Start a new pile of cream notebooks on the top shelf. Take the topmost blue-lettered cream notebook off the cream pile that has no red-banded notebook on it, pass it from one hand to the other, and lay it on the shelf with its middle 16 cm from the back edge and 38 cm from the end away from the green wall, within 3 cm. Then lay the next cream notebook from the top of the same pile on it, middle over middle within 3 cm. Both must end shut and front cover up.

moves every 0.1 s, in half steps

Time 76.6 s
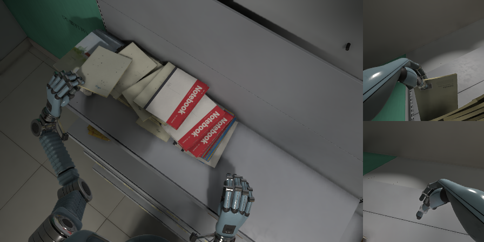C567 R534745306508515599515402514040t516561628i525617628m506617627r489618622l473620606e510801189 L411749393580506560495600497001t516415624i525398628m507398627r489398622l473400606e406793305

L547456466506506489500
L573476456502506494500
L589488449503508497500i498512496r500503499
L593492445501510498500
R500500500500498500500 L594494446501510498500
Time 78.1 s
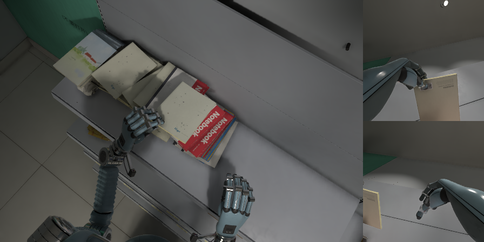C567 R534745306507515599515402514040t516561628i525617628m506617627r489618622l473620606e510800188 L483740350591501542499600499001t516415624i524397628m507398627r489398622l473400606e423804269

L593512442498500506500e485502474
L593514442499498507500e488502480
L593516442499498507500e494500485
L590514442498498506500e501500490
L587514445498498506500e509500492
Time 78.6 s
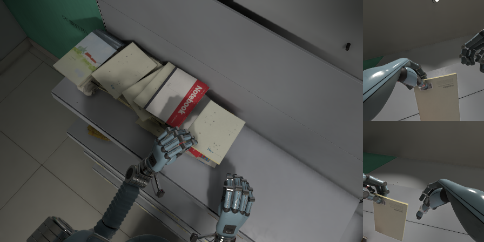C567 R534745306507515599515402514040t516561628i525617628m506617627r489618622l473620606e510800188 L509743335590507544494600496001t517415624i524397628m507398627r489398622l473400606e422804262

L571514455499498507500e511500496
L550510468e507498501
L527506483500500503500e505500504
hold
hold
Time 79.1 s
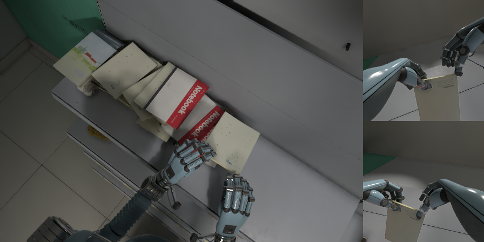C567 R534745306507515599515402514040t516561628i525617628m506617627r489618622l473620606e510801188 L520746327589510545491599495001t517415624i524397628m507398627r489398622l473400606e424804261

L500500500
Ri500499499m500499500r500499500l500499500
R499500507t500503499i500495499m500495500r500495500l500495500
R500502518499500502500i500495500 Lt501490496i499513495r500503499
R503504534497498503500t500503499i500495500m500495500r500495500l500495500
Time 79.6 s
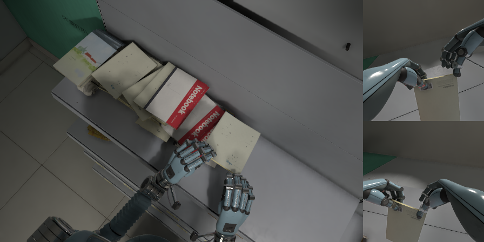C567 R535745308507516598516402514034t516563627i525613627m506614627r489614622l473616606e511801190 L521746327589511545490599495001t517416625i524397628m507398627r489398622l473400606e424804262

R504506548496496505500t500505499i500495500m500495500r500495500l500495500
R504506545495496503500t500505499i500495500m500495500r500495500l500495500
R503506534496498502500t500505502i500495500m500495500r500495500l500495500
R502502517499498502500t500505500i500495500m500495500r500495500l500495500
Rt500505499i500495500m500495500r500495500l500495500
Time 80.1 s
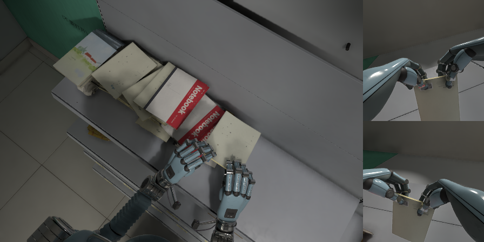C567 R535747318504519598518403518019t516571628i525606627m506606627r489607622l472609606e514801199 L520746327589511545490599495001t517416625i525398628m507398627r489398622l473400606e424804262

R500500500i500495500m500495500r500495500l500495500
Ri500495500m500495500r500495500l500495500
Ri500495500m500495500r500495500l500495500
Rt500501500i500500501m500495500r500495500l500495500
Rt500504500i500501500m500495500r500495500l500495500
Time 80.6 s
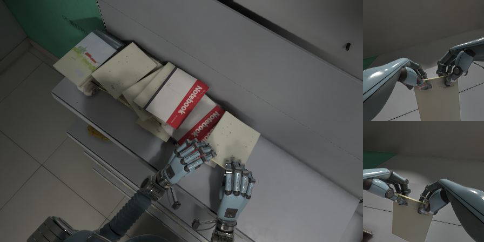C567 R535747318504519598518403518008t516575626i525600628m506598627r489599623l472601606e514801199 L521746327589511545490599495001t517416625i525398628m507398627r489398622l473400606e424804262

Rt500505500m500495500r500495500l500496500
Rt500505499m500501500 Lt500491496i499511496
Rt500502499i500497499m500499499r500497500l500498500 Lt500496498i499506498m500502499r500502500
R498498499t501508496i499493498m500497498 L500496500t500501500i499500500m500499500r500499500
R498494499t501513494i498490497m500494497r500497499 L500494500t500501500i500497500m500497500r500497500l500497500e494500511
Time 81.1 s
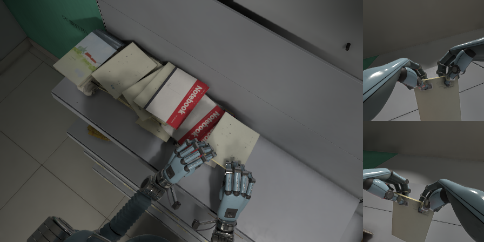C567 R535747318504519598518403518003t516578626i525599627m507597627r489594623l472596606e514801199 L521745327589511545490599495003t516417625i525397628m507397627r489398623l473400606e424804262

R500494500t501514494m500494498 L498494499t500504501i500496500m500496500r500495500l500495500e491500514
R500494500r500498499 Lt500509503i500489499m500491500r500489500l500487500e492500509
Rt501512495i499490497m499495499 L500498500t500527502i501478499m500484501r500479500l500478500
R498498499500500500500 Lt500537501i500469499m500476502r500473499l500470501
Lt500529500i500478499m500476500r500479499l501477500e494500508
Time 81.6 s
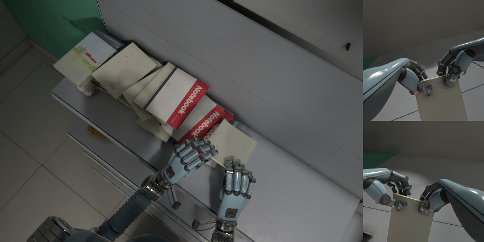C567 R535746318504519598518403518002t517579626i525599627m506596627r489593622l472596606e514801199 L521745327589510545491599496049t516442628i525373628m507379629r489375623l472375608e423804264

L491500498t500518499i499490499r500487499
L478500495t500508498l500494498
R504506493501502498500 L463498495t500501498r500498500
R510518485501502496500 L447498495t500499500
R520538473499504492500 L434498507499502502500
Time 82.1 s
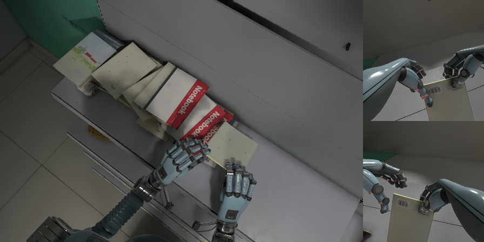C567 R536747317505519598517403518002t517579626i525599627m506596627r489593622l472596606e514801197 L515744327589510545491599495080t516460627i525363627m507363628r489362622l473360606e415805263

R530554457497506487500 L424498525499502504500l500499500
R535566451497506485500 L417496540498502506500
R537570450496506483500 L412496549496500505500e427488525
R531568456493506486500 L411496554498500506500e439486517
R524564468491504492500 L413496555496502507500e450486510
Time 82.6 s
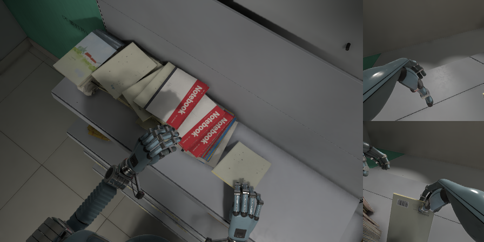C567 R546765304513522597505402521002t517579626i525599627m506596627r489593622l472596606e519796181 L490744337589517543485599493080t516459628i525363627m507363628r489362622l473359606e395802270

R513558482490502497500 L413496555496502507500e460486508
R504550493487500500500 L410498555496500507500e461486509
R500538500486500501500 L410498555496500505500e463486511
R500526500 L411498556496500505500e464484515
R500514500494500501500 L411498556496500507500e472484518
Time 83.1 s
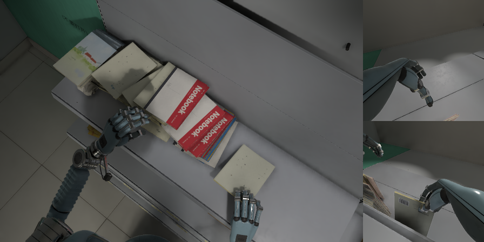C567 R547778301514531594504405531002t517579626i525598626m506596627r489593622l472596606e520794177 L466743352588524541478597491080t516459628i525363627m507363628r489362622l473359606e383797273

L410500558496500507500e469482521
L411498556495500506500e474482525
Rt501513494i499493498 L411498556495500506500e477482528
L413498555498500506500e476480532
L418498552498500506500e486482535
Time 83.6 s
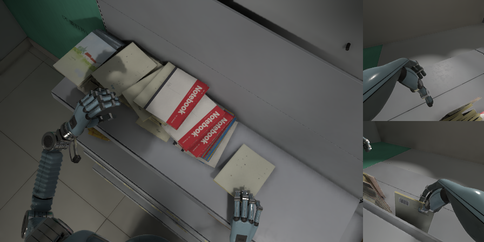C567 R547779301513532594504405532002t516578626i525598626m506596627r489593622l472596606e520793177 L441743366587531539471595488080t516459628i525363627m507363628r489362622l473359606e375792281

L434498542496500505500e490486531
L456500528497500503500
L476500514
L491498505
hold
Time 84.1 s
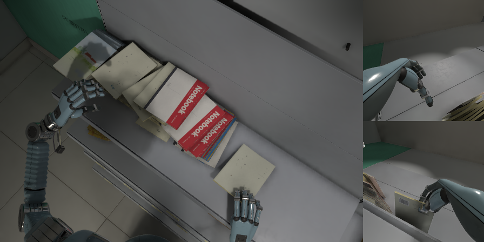C567 R547778301513532594504405532002t516578626i525598626m506596627r489593622l472596606e520794177 L430743373586534538469594487080t516459628i525363627m507363628r489362622l473359606e373789286

hold
Lt503500500
Lt508492500
Lt509489502
Lt509484501
Lt509483500
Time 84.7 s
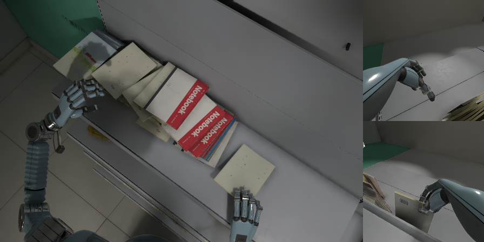C567 R547778301513532594504405532002t516578626i525598626m506596627r489593622l472596606e520794177 L430743373586534538469594486071t525450629i525363627m507363628r489362622l473359606e373789286

Lt508483499
Lt508483498
Lt508483496
Lt507483495
Lt506483494
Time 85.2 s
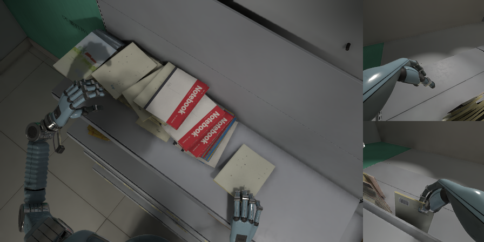C567 R547778301513532594505405532002t516578626i525598626m506596627r489593622l472596606e520794177 L430743373586534538469594486042t539421625i525363627m507363628r489362622l473359606e373789286

Lt506484493
Lt505484491
Lt504485491
R500502500t500510496i499495500m500496499 L502500501499500502500t503485490
R498506499492500501500t500503499i500498500m500499500r500499500 L507502511498498506500t504491493
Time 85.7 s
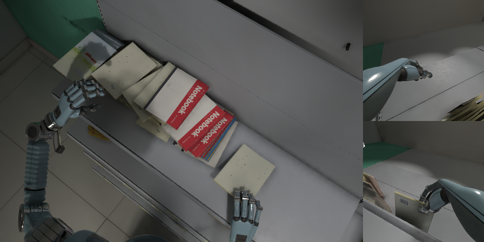C567 R547779301513532594505405532002t516578626i525598626m506596627r489593622l472596606e520794177 L430743373586534538469594486017t547396613i525363627m507363628r489362622l473359606e373789286

R498510499483500502500t500500501i500501500m500501500r500501500l500501500 L512506523495496509500t503494495
R498514499476500504500t500497499i500503499m500503500r500504500l500504500 L520510545491494514500t504497496
R500516500476500504500t500496499i500505500m500506500r500505500l500506500 L530514564488492521500t504498497
R500512500483500502500t501487500i501516501m500525500r500523501l500524500 L535516576487488525500t503497496e474450554
R499504502492500501500t501469499i500527501m499534499r500532501l499529503 L539516582485486527500t502495494e473442558
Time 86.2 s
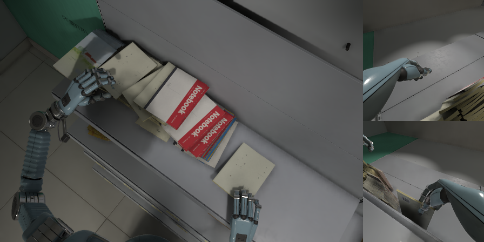C567 R547783301513549586507413549020t516570627i525606627m506606627r489602623l472606607e522790172 L436747387577551539456586476010t553389605i524363627m507363628r489362622l473359606e369781296

R499500502494500501500t500454498i499537501m500536500r500540500l499540500 L540518583484486528500t502496495e479436563
R499498504493500502500t500452495i499536499r500528500l501535497 L540518583484486528500t502496495e486430567
R498496509487500503500t500474497i500522499m501517499r500519498l501525493 L540518583485486527500t501497495e492422569
R497508513478502505500t501480495m500511500r500512499l502506498 L543520583485486527500t500497495
R497512516475502505500t501481494i500501500m500507500l501499501 L546526580487486528500t499497495
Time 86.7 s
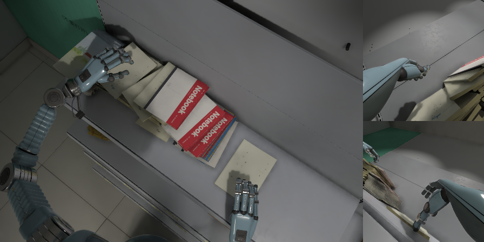C567 R546780303512555583507417555098t515534629i525650627m506646627r489645623l472655604e525789172 L445753408559572537441570459004t555383597i524363627m507363628r489362622l473359606e367762314

R496510515476500504500t501481494 L544532576487488528500t497496494
R496508515478500505500t502482494 L542538566490488525500t497496494
R497508513481502505500t502483494 L539538556494490523500t496496494
R498508509487500503500t502486494 L530530538496492517500t496496494
Rt501489495 L519518524497494510500t497497494
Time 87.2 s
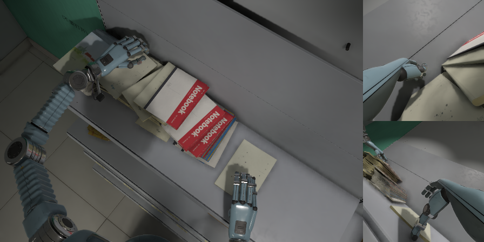C567 R545780306511572569510430571108t517516624i525650627m506650627r489651623l472653605e531787175 L456764427536587533431549446000t550377587i524363627m507363628r489362622l473359606e376749329

R498510499499500502500 L509508510498498506500
Rt500494497 L503502503500500503500
R501510498
Rt499494498
L501498498
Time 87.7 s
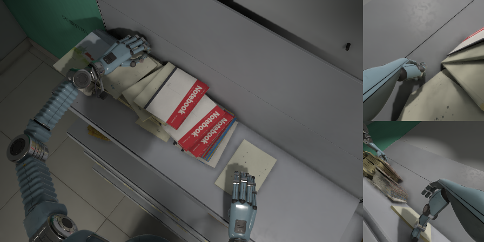C567 R545780306510572568510431572108t516513622i525650627m506650627r489651623l472653605e532786175 L457765428533588533430546445000t548375583i524363627m507363628r489362622l473359606e378748330

hold
Rt499494497 L503498497
L504498498
Rt498492496
hold
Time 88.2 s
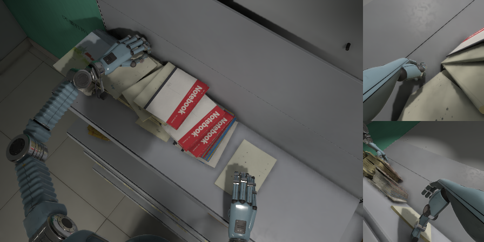C567 R545780306510573568510431572108t516514622i525650627m506650627r489651623l472653605e531786175 L458765428533588533430546445000t548375583i524363627m507363628r489362622l473359606e378748330

hold
R502502494506500499500 L502510501
R501494490510500498500 L502520501e503508500
R497478485517500498500 L498528499e503512497
R491460480524500499500t499497499 L493528496
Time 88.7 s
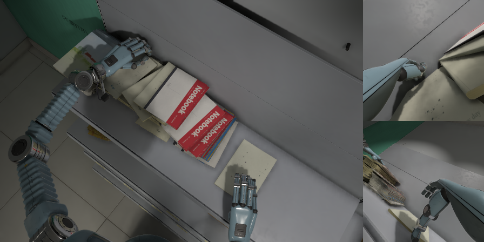C567 R545777304510566574510425566108t515513622i525650627m506650627r489651623l472653605e529787173 L458769428533588533430546446000t548375583i524363627m507363628r489362622l473359606e378749330

R484450484528500500500t501509503 L479520491
R478446495531500500500t501512504 L469510484
R473440504534500503500t501512504 L463504479
R472438508533500504500 L460504480
R470440511533500504500t500502500 L458502478
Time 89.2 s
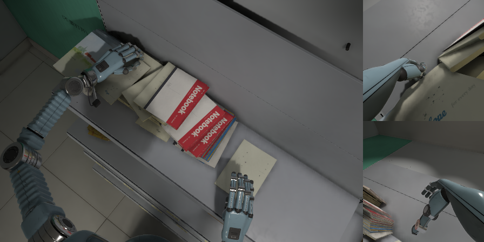C567 R538760304509542590512409541107t516526627i525650627m506650627r489651623l472653605e518794177 L449771423533588534431547446000t548375583i525361627m507362627r489362622l473359606e372751325

R470440511535500505500t500502500 L463494479500502497500
R473442511533500504500 L472468487503504490500
R474448509530498504500 L484440494507506482500
R482462506523498504500 L494434498507508480500
R489476504514500502500 L497446500506508484500e509508505
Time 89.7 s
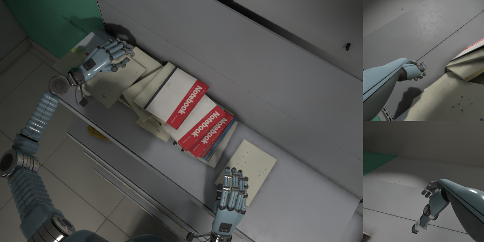C567 R532746307508518598515403517106t516528627i525650627m506650627r489651623l472653605e509801189 L444760421544582536434557451000t548375583i525362627m507363628r489362622l473359606e369755321

R496488502 L500468500503504490500
hold
L501498498500500500500
hold
Rt500503500i500494500m500494500r500495500l500497501 L498500499t501512519i500519500m500519500r500517501l500516501
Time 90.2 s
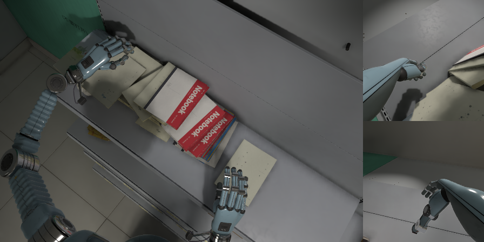C567 R531744307508515598515402514105t516528627i525650627m506650627r489651623l472653606e508802191 L444756421548580536436560453000t549375584i525363627m507364628r489363622l473360606e370755321

Rt500506502i500488500m500488500r500489500l500489501 L488498490501498496500t481549543l499516501
Rt500511501i500488500m500488500r500489500l500488500 L471496479501496490500t472557540r500515500
Rt500512500i500488500m500488500r500489500l500490499 L447494461500494482500t470547522l500505499
Ri500488500m500488500r500489500l500490499 L429490448500494474500t483525505l500504499
Rt500506498i500488500m500488500r500488500l500489499 L421492442505496473500t492513501
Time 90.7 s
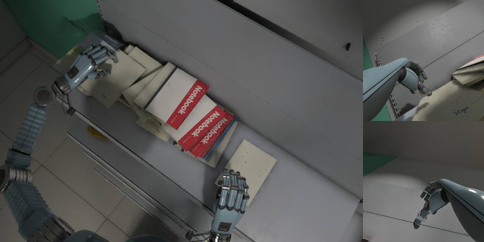C567 R531744308508515599515402514073t516541628i525630627m506630627r489632623l473634607e508802191 L431754412558571539448570451041t518439630i524381627m507382628r489381623l472378606e363762311

Rt500505499i500488500m500488500r500488500l500489499 L424496444510502472500t496507498l500501500e497566435
Rt500510500i500490500m500489500r500488500l500489500 L434504451513512475500t499500498
Rt500512500i500495500m500495500r500495500l500495500 L443510455519520477500
Rt500512500i500497500m500497500r500496500l500496500 L448512456522522477500
Rt500501500 L449512458524524478500
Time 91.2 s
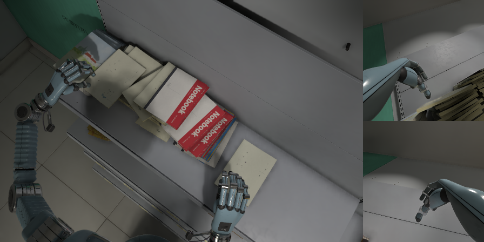C567 R531744308508515598515402514047t516555628i525618627m506618627r489619623l473622606e508802190 L415754399577549540461587470042t516440627i525381627m507382628r489381623l472378606e368778300

Rt500502500i500495500m500497500 L454514459524524478500e542518522
Rt500505499i500499500m500499500 L457522464524522478500e547512531
Rt500505500 L469546474521516478500e552508538
Rt500505500 L482562485518512478500e548500542
Rt500502500 L495558491513508482500e536492541
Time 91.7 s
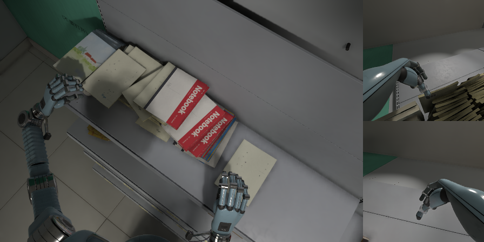C567 R531744308508516598515402514040t516560628i525617627m506617627r489618623l473621606e508802190 L406764391590524536477597493042t516440627i525381627m507382628r489381623l473378606e380781308

L500544497509504486500e522486534
L503522500e511488522
L503506500e504494508
Le499498502
hold
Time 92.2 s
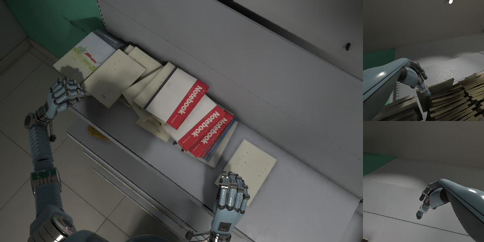C567 R531744307508515598515402514040t516561627i525617627m506617627r489618623l473621606e508801190 L407768391592519535481598496042t516440627i525381627m507382628r489381623l473378606e383779313

L503500500t500495499i500505500m500505499r500505500l500505500
L512500505
L522500508t500495499i500505500m500505500r500505500l500505500
L535498514t500495500i500505500m500505500r500505500l500505500
L544498516t500495501i500505500m500505500r500505500l500505500
